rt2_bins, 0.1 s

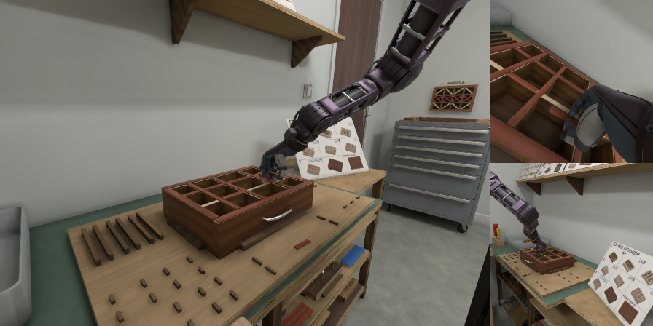R 262 -443 122, 16 9 -98, 47 -88 -1, 2, tips 14 27 91, 15 47 92, 5 36 56, -8 35 51, -18 34 45. Base. Camera 473 116 322, -23 -94 -25, -97 24 0

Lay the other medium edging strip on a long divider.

0 134 126 124 128 128 128 255 128 128 128 128 127 128 128 128 128 127 129 127 128 128 128 128 128 128
